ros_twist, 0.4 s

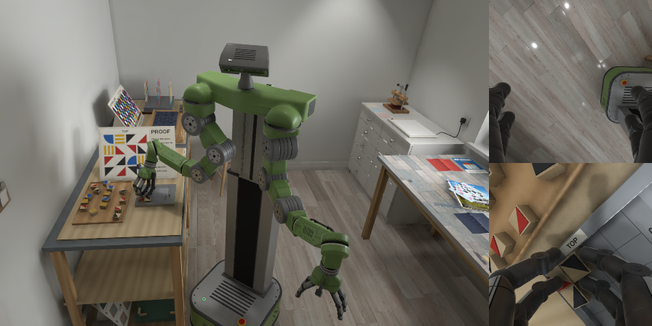R 185 -494 49, 41 -4 -91, -91 9 -41, 18, tips 19 -17 146, 18 17 146, -18 17 146, -18 -17 146. L 346 532 141, 0 0 -100, 0 -100 0, 126, tips 18 74 147, 18 -74 147, -18 -74 147, -18 74 147. Base. Camera 1139 673 1094, -74 -44 -50, -53 84 5

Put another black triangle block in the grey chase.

right_twist: {linear: {x: -0.003, y: 0.000, z: 0.005}, angular: {x: 0.00, y: 0.00, z: 0.00}}
right_gripper: {position: 0.018}
right_thumb: {thumb_x: 0.000, thumb_y: 0.000, thumb_z: 0.000}
right_index: {index_x: 0.000, index_y: 0.000, index_z: 0.000}
right_middle: {middle_x: 0.000, middle_y: 0.000, middle_z: 0.000}
right_ring: {ring_x: 0.000, ring_y: 0.000, ring_z: 0.000}
left_twist: {linear: {x: 0.000, y: 0.000, z: 0.000}, angular: {x: 0.00, y: 0.00, z: 0.00}}
left_gripper: {position: 0.126}
left_thumb: {thumb_x: 0.000, thumb_y: 0.000, thumb_z: 0.000}
left_index: {index_x: 0.000, index_y: 0.000, index_z: 0.000}
left_middle: {middle_x: 0.000, middle_y: 0.000, middle_z: 0.000}
left_ring: {ring_x: 0.000, ring_y: 0.000, ring_z: 0.000}
cmd_vel: {linear: {x: 0.000, y: 0.000}, angular: {z: 0.000}}
